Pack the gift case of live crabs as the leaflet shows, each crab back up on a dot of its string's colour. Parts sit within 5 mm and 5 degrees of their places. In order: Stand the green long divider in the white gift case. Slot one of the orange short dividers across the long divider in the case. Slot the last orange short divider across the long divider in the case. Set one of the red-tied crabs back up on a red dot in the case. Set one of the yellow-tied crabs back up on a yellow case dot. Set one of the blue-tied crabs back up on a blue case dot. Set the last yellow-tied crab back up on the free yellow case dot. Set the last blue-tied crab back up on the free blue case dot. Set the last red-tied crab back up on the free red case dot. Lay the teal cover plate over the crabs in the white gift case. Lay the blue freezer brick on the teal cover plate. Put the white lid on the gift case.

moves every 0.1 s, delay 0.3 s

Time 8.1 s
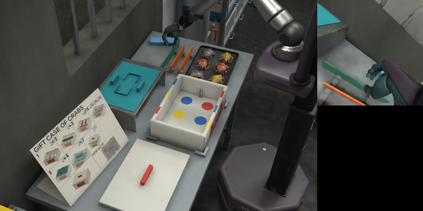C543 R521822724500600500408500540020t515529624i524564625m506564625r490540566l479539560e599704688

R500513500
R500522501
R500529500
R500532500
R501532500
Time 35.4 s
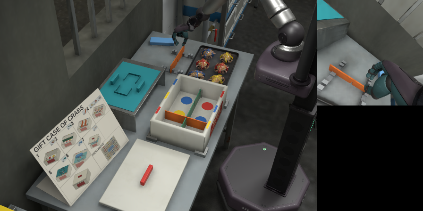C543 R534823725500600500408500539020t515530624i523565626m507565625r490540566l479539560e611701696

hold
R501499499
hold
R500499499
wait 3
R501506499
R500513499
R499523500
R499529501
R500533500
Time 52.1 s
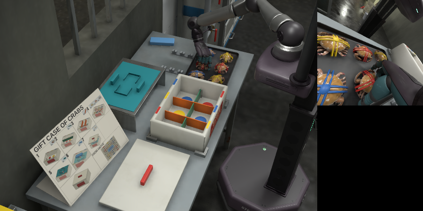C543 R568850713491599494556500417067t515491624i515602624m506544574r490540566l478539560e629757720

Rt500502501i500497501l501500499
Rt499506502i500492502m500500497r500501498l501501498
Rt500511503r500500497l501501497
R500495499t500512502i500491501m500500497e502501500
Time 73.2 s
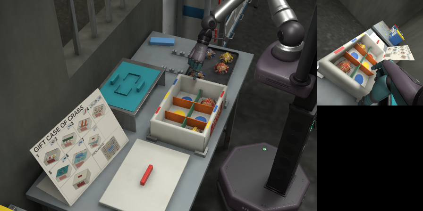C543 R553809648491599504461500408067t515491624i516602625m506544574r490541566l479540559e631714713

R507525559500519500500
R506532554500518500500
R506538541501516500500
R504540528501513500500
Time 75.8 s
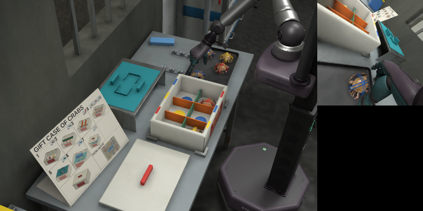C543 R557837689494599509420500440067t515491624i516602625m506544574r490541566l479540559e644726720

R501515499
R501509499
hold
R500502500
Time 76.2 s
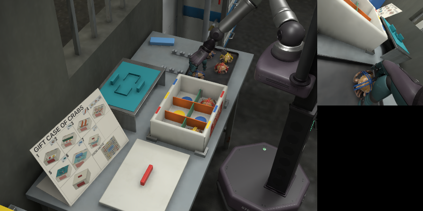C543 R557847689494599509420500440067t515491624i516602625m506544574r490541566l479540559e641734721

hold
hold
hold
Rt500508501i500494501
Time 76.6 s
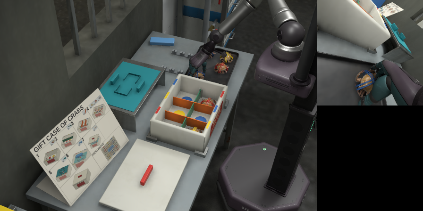C543 R557849688494599509420500440067t515491624i516602625m506544574r490541566l479540559e640736721

Rt500514501i500488501
Ri500489500
Rt499500500i499500500
Rt500504501i500495502m500500499r500500499l500500499
Rt500507502i500492503m500500497r500500497l500500497
R501498499l501500497
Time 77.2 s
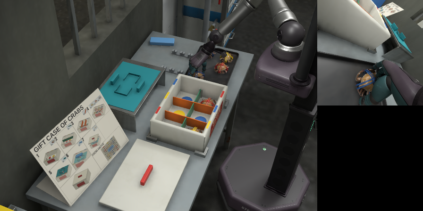C543 R557850689494599509420500440059t516497624i516597625m506544574r490541566l479540559e640736721

R501493499t500508501i500491501m500500497r500500497
R501486499m500500497r500500497l501501498
R500474499500498500500m500500497l500500498
R500464498500494500500t500509501i500494501m500500497r500500497l500500498
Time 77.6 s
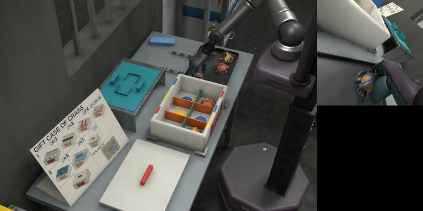C543 R557849689493599509420500440058t515497625i515597626m506544571r490540564l479540557e640736721

R499454495500488500500m500500497r500500497l500500498
R498449489500481500500
R495447480500475500500t499507501i500492501m500500497r500501497l500501498
R493449472500471500500
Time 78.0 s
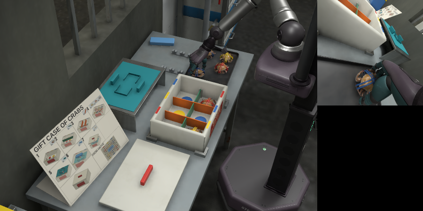C543 R557842688493599509422500438057t515497625i515595626m506544568r490540561l479540555e643731721

R490455463500470500500
R488462457500469500500t500508501i500493501m500501498r500501499l500501499e475503498
R486471452500469499500
R485477450500469499500
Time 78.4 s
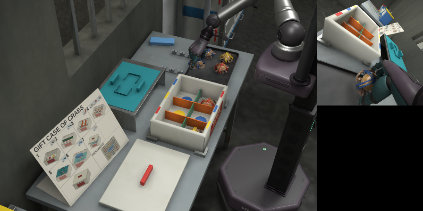C543 R555826684491599507438500422057t515498625i515595626m506544565r490541558l479541553e647727720

R485484448500469500500t501508501r499501499l500500499
R485489446499470500500
R484496444499470500500
R484501444499472500500e443517479
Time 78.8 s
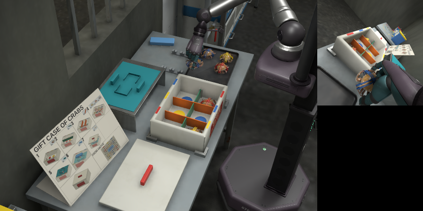C543 R550812667490599503476501403058t515497625i515595626m506545563r490542557l478542552e636728719

R486507449500475500500e448519478
R489512458500480500500
R494513473500486500500
R497512486500492500500
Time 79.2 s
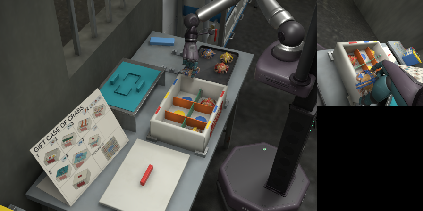C543 R544810647489599499513500401057t515498625i515595626m506545563r490542556l478542551e616732714

R500508495500496501500
hold
hold
R501499500500500500500
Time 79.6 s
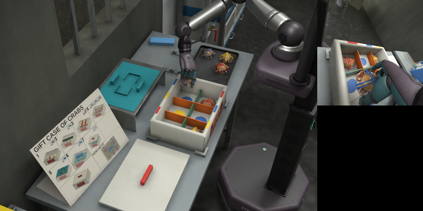C543 R540814636490599497532500405057t515498625i515595626m506545563r490543556l478542551e604737708

hold
hold
hold
hold
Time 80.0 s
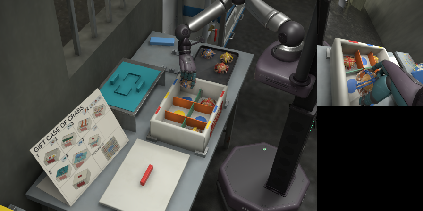C543 R540816635490599497534500406057t515498625i515595626m506545563r490543556l478542551e603738707

hold
hold
R502499501
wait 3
R501505500500499499500
R501513500501498498500
R501526500501498498500
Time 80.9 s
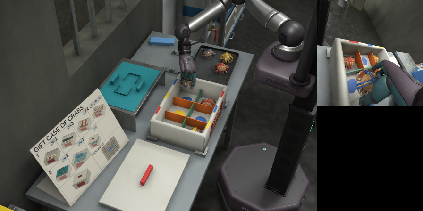C543 R540816635490599497534500406057t515498625i515595626m506545563r490543556l478542551e604738707

R501536500501498498500
R502543500
R501545500
R502542500
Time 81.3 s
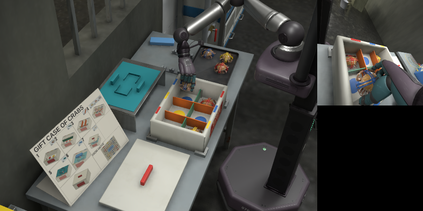C543 R540822635492600497536500407057t515498625i515595626m506545563r490543556l478542551e602740706

R502537500e497527497
R502527500e497522497
R501518500
R501510500t499508501r500501500
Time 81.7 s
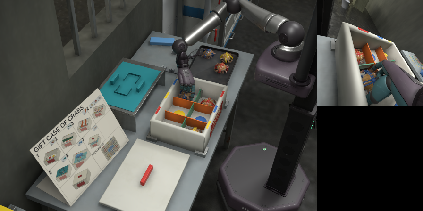C543 R540838635493600497537500407057t515498625i515595626m506545563r490543556l478542551e598749704

R501506500t499506501i500495501
R501503501t500502500i500498500r500500499
Rt501499500i500501500r500499500
R501500500t501496500i500503500
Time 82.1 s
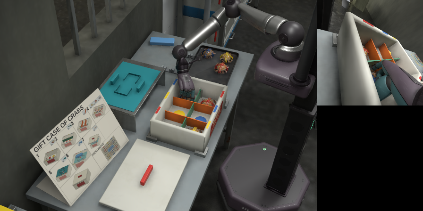C543 R540845635493600497537500407057t515498625i515595626m506545563r490543556l478542551e598755704

Rt500496500i500503500
hold
Rt500498500i500502500m500499505r500499504l501498502
Ri500502499m500498507r500499503l501498505
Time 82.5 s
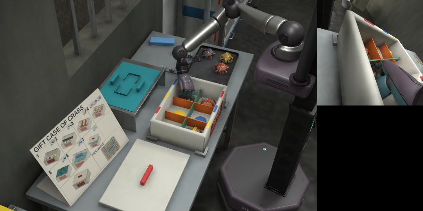C543 R540845635493600497537500407062t516495625i515598626m506545563r490542556l478542551e598755704

R501498500t500499499i500503499m500499509r500499507
R501493501t500499500r500499505
R501484501r500499504l500500502
R501470500m500500502r500500502l500500502
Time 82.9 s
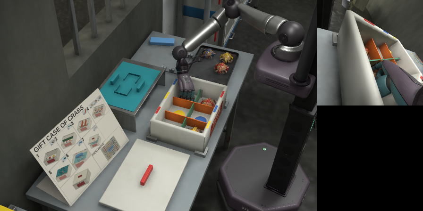C543 R540845635493600497537500407064t515492624i515599626m506543568r490541559l479540554e598756704

R501456500r500500502
R502445500r500500502l500500502
R502439500m500500501e509466505
R501439500r500500501l501500502e509470504
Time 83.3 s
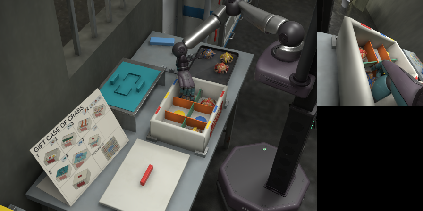C543 R540839635493600497537500407066t515491624i515600626m506543573r490540564l478539557e598752704

R501444500
R501458500
R502472500
R502485500
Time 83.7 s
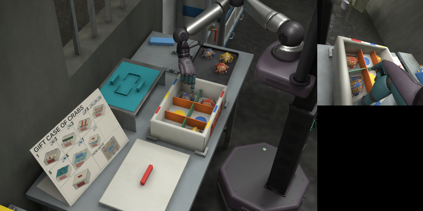C543 R540818635492600497537500407066t515491624i515600625m506543574r490540566l478539559e601740706

R501492500
hold
hold
hold
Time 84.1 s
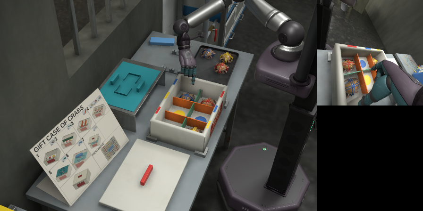C543 R541808635493600497537500407066t515491624i515600625m506543574r490540566l479539559e603734706

B501496503
B505486511
B510471523
B514458533
B517450539
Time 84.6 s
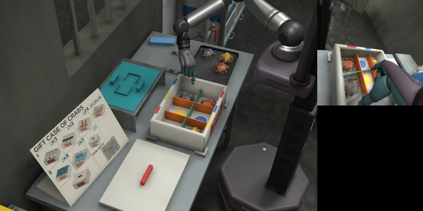C543 R540808635493600497537500407066t515491624i515600625m506543574r490540566l479539559e603734706

B518448540
B516452537
B513462530
B508475520
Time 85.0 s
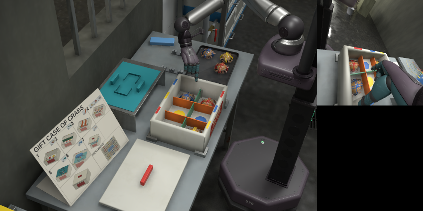C543 R545808641493600497545500411066t515491624i515600625m506543574r490540566l479539559e601734717

B503490509
hold
hold
hold
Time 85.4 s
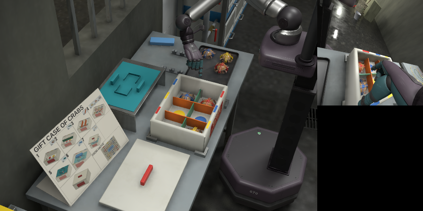C543 R548808648493600496553500415066t515491624i515600625m506543574r490540566l479539559e597734728

hold
hold
hold
hold
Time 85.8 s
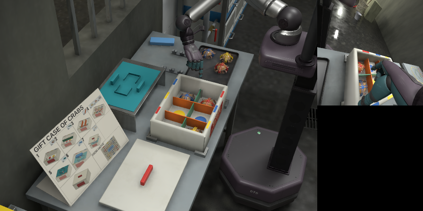C543 R548808646493600496553500415066t515491624i515600625m506543574r490540566l479539559e596734728

hold
R503495503500502500500
R507491508500504500500
R514489520500509500500
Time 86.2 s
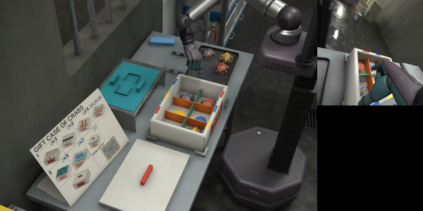C543 R548808647493600496553500415066t515491624i515600625m506543574r490540566l479539559e596734728

R523490532500514501500
R530494544500520501500
R536498551499524500500e566485540
R538503555499527500500e574488538
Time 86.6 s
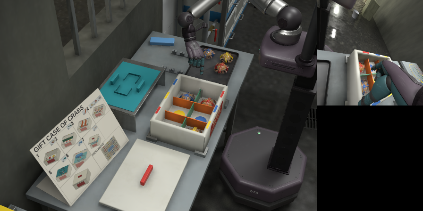C543 R551805651493600497547500412066t515491624i515600625m506543574r490540566l479539559e600731731

R539506556500528500500e579487532
R539508555500529501500
R539510554500530500500
R538512554500531500500
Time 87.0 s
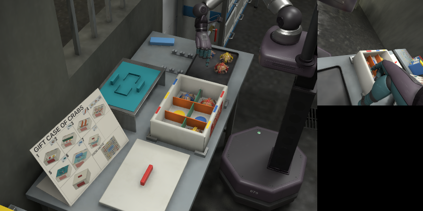C543 R563805669492600498519500402066t515491624i515600625m506543574r490540566l479539559e622725744

R537513554500531500500
R537515554500531501500
R537517553501530501500e571495492
R537519553501530500500
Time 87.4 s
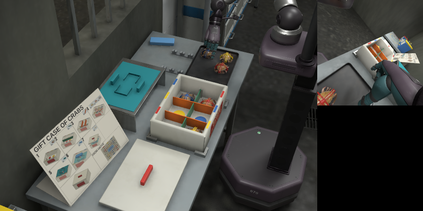C543 R577809689491600502482500402066t515491624i515600625m506543574r490540566l479539559e651720751

R536521552501529500500
R535525550500528500500
R534528548501527500500
R529531541501523500500
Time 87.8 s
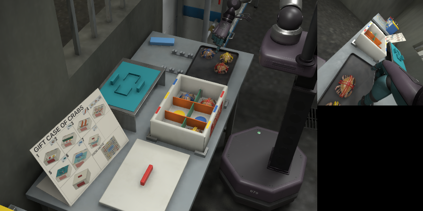C543 R590815708492600505447500415066t515491624i515600625m506543574r490540566l479539559e676718749

R523532533501519500500
R515528521501514500500
R508521511501509500500
R503512504
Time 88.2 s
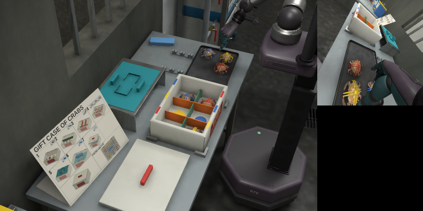C543 R601826725494600508423500436066t515491624i515600625m506543574r490540566l479539559e693720744

R500505500500502500500
hold
hold
hold
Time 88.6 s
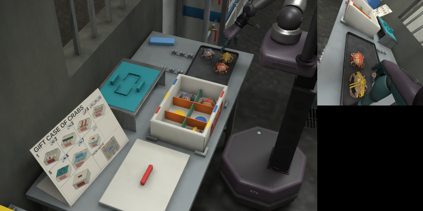C543 R604833729494599509417500445066t515491624i515600625m506543574r490540566l479539559e695724744

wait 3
R500500499
R500500498
R499500498
hold
hold
R500500499
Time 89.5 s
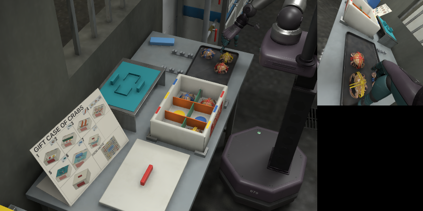C543 R604833729494599509416500445066t515491624i515600625m506543574r490540566l479539559e695724744

hold
R500501499
R499506499
R499512498
R498520498500499500500
R498526499
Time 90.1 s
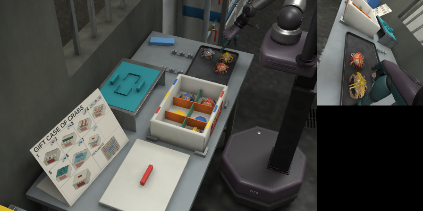C543 R604833729494599509416500445066t515491624i515600625m506543574r490540566l479539559e694724744

R498530500
R499529499
R500523499
R501516499
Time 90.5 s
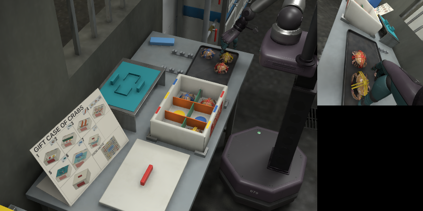C543 R603839728494599508417500445066t515491624i515600625m506543574r490540566l479539559e692728747

R500509499
R500505499
hold
hold
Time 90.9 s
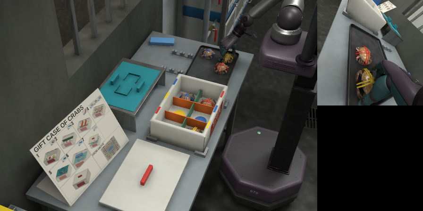C543 R603848728494599508417500444066t515491624i515600625m506543574r490540566l479539559e689735749

hold
Rt500507500i500496500
Rt500513500i500490500
Rt500512500
Rt499501501i500501500
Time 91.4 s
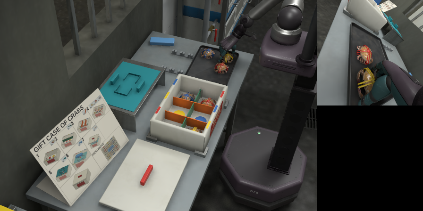C543 R603850728494599508417500444066t515491624i515600625m506543574r490540566l479539559e689736750

Rt499504502i500495502m500500497r500500498l500500498
Rt499505502i500493503r500500497
R500498499t500507501i500491502m500500497l501500497
R501493500i500493501m500500497r500500497
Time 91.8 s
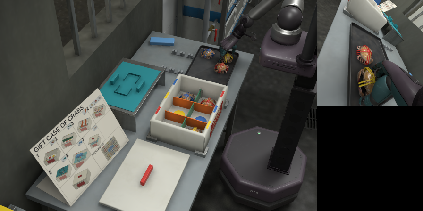C543 R603850728494599508417500444060t515496624i515599626m506543574r490540566l479539559e689736750

R500484499m500500497r500500497l501501498
R497469494m500500497l500500498
R493457486501501500500t500507501m500500497r500500497l500500498
R485453474
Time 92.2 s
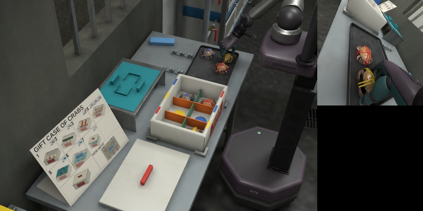C543 R603848729494599508417500444058t515497625i515596626m506543570r490540563l479539556e689735750

R478456462500502500500i500493501m500500497r500501497l500501498
R472462453
R469468449500502500500
R468474446500502500500t500508501m500501498r500501498l500501498
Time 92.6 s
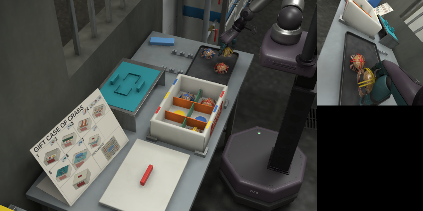C543 R600834723494599509416500445058t515497625i515596626m506543567r490540560l479540554e686722747

R468477444
R467480443500502501500
R467481443500502501500m500501499r499501499
R467483443500503501500
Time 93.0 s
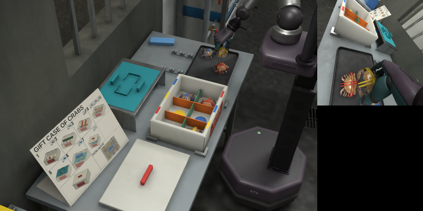C543 R588823705495599509415501447058t515497625i515596626m506544564r490541557l478541552e663702742

R467484443
R467485443500502500500
R467485442500502500500
R467486442
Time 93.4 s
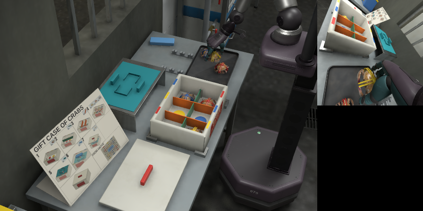C543 R576817685495599510413500450058t515498625i515596626m506545563r490542556l478542551e635688727

R467487442500502501500
R467488442500502501500
R467489442500502501500
R467490442499502500500
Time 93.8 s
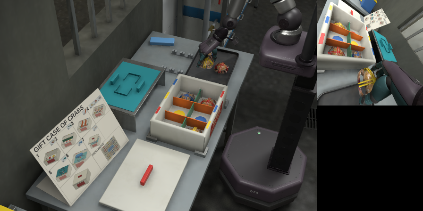C543 R564812665495599510412501452058t515498625i515596626m506545563r490542556l478542551e617681704

R467492442500502500500
R467493442500502500500
R467495442500502501500
R467497442
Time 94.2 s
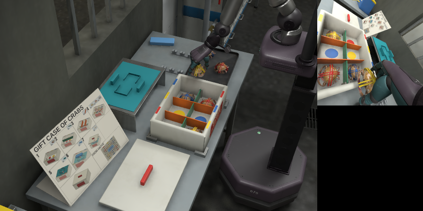C543 R551809645496599510411500455058t515498625i515596626m506545563r490542556l478542551e609678682

R468501443500501501500
R471509446500501501500
R475516453
R484519469500501500500
